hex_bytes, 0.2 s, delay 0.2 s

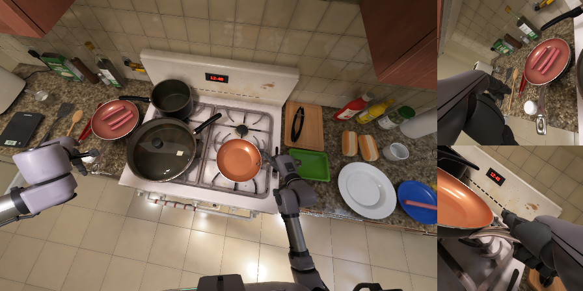R 261 742 208, -8 91 41, -14 -41 90, 0, tips 65 95 79, 22 42 63, 5 46 62, -12 45 55, -29 45 61. L -479 523 156, -28 95 -15, 56 3 -83, 96, tips 15 12 123, 26 -105 124, 5 -106 125, -16 -106 122, -40 -102 103. Base. Camera 818, 0 93 36, 100 0 0

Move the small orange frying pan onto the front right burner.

8057D0867800800800FFF800800800800800800800800800800800800800800800800800800800800800000800800800800800800800800800800800800800800800800800800
